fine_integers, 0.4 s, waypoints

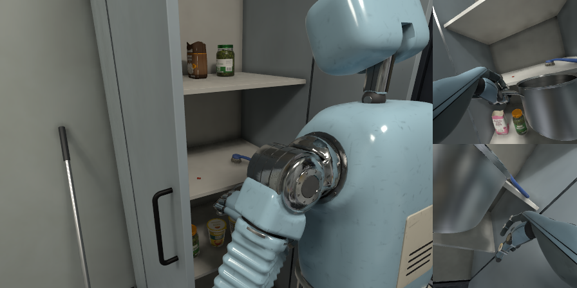R 397 -171 768, 11 1 -99, 90 -42 9, 25, tips 16 52 128, 25 119 127, 5 67 96, -11 120 122, -27 130 106. L 391 75 878, 50 -26 -83, -85 -34 -41, 0, tips 17 -85 123, 24 -97 126, 6 -93 126, -11 -94 122, -27 -113 107. Camera -234 456 1373, 84 -42 -34, -45 -89 -2
39736,-17115,76753,26004,16678,1512,2509,1638,5155,12786,2484,11914,12737,533,6714,9618,-1122,12029,12243,-2744,12964,10634,39127,7479,87827,-23276,17441,-8848,0,1701,-8518,12344,2399,-9699,12646,649,-9279,12575,-1105,-9375,12231,-2700,-11333,10652

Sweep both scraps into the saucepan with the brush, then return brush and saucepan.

41935,-14630,82345,27329,12850,2440,2458,1616,5171,12782,2479,11894,12734,534,6635,9539,-1125,12009,12241,-2736,12984,10628,38523,12743,83901,-23728,16575,-8730,35,1770,-9208,12025,2330,-9117,12423,625,-9128,12541,-1107,-9455,12241,-2711,-11303,10667
